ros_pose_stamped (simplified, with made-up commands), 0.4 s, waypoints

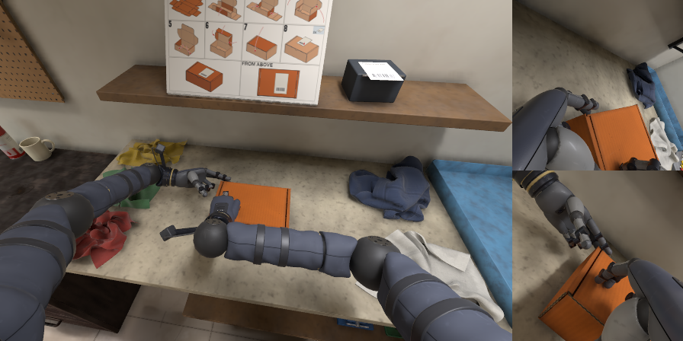R 478 158 899, 25 1 -97, 96 15 25, 85, tips 15 -1 124, 23 97 125, 6 100 125, -10 40 66, -22 39 59. L 585 207 914, -44 -90 -8, -86 39 32, 96, tips 15 12 123, 23 -104 125, 6 -106 126, -10 -40 66, -21 -39 60. Base. Head 8 45. Camera 130 11 1463, 70 10 -71, 14 -99 0
right_pose: {position: {x: 0.4778, y: 0.1581, z: 0.8993}, orientation: {x: 0.646, y: 0.753, z: 0.085, w: 0.095}}
right_gripper: {position: 0.0846}
right_thumb: {thumb_x: 0.0149, thumb_y: -0.0010, thumb_z: 0.1245}
right_index: {index_x: 0.0235, index_y: 0.0973, index_z: 0.1253}
right_middle: {middle_x: 0.0058, middle_y: 0.0998, middle_z: 0.1248}
right_ring: {ring_x: -0.0096, ring_y: 0.0405, ring_z: 0.0658}
right_little: {little_x: -0.0216, little_y: 0.0393, little_z: 0.0591}
left_pose: {position: {x: 0.5854, y: 0.2066, z: 0.9138}, orientation: {x: 0.487, y: -0.552, z: 0.261, w: 0.625}}
left_gripper: {position: 0.0960}
left_thumb: {thumb_x: 0.0150, thumb_y: 0.0118, thumb_z: 0.1231}
left_index: {index_x: 0.0234, index_y: -0.1043, index_z: 0.1248}
left_middle: {middle_x: 0.0059, middle_y: -0.1055, middle_z: 0.1258}
left_ring: {ring_x: -0.0100, ring_y: -0.0403, ring_z: 0.0660}
left_little: {little_x: -0.0213, little_y: -0.0390, little_z: 0.0596}
base: {forward: 0.0000, left: 0.0000, turn_left: 0.000}
head: {pan: 0.141, tilt: 0.784}

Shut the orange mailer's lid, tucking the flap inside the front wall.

right_pose: {position: {x: 0.4807, y: 0.1539, z: 0.9014}, orientation: {x: 0.646, y: 0.752, z: 0.090, w: 0.091}}
right_gripper: {position: 0.0775}
right_thumb: {thumb_x: 0.0149, thumb_y: 0.0045, thumb_z: 0.1245}
right_index: {index_x: 0.0239, index_y: 0.0924, index_z: 0.1257}
right_middle: {middle_x: 0.0068, middle_y: 0.0932, middle_z: 0.1250}
right_ring: {ring_x: -0.0097, ring_y: 0.0405, ring_z: 0.0653}
right_little: {little_x: -0.0212, little_y: 0.0393, little_z: 0.0584}
left_pose: {position: {x: 0.5859, y: 0.2068, z: 0.9183}, orientation: {x: 0.487, y: -0.552, z: 0.261, w: 0.625}}
left_thumb: {thumb_x: 0.0155, thumb_y: 0.0120, thumb_z: 0.1233}
left_index: {index_x: 0.0234, index_y: -0.1060, index_z: 0.1246}
left_middle: {middle_x: 0.0056, middle_y: -0.1049, middle_z: 0.1258}
left_ring: {ring_x: -0.0101, ring_y: -0.0402, ring_z: 0.0660}
left_little: {little_x: -0.0207, little_y: -0.0392, little_z: 0.0598}
